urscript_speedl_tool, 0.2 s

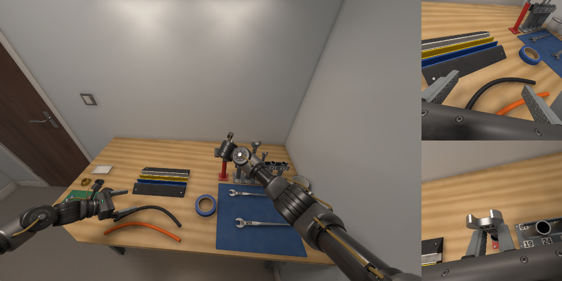R 79 596 607, 4 74 67, 100 -1 -4, 18. L -374 654 365, 66 53 53, 66 -9 -74, 110. Base. Camera 789, 0 64 77, 100 0 0

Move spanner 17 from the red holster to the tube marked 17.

speedl(in_tool([0.057, 0.004, -0.072, 0.03, 0.06, 0.03]), a=5) # right
rq_move(255) # right
speedl(in_tool([0.000, 0.000, 0.000, 0.00, 0.00, 0.00]), a=5) # left
rq_move(0) # left
set_base([0.000, 0.000, 0.00])
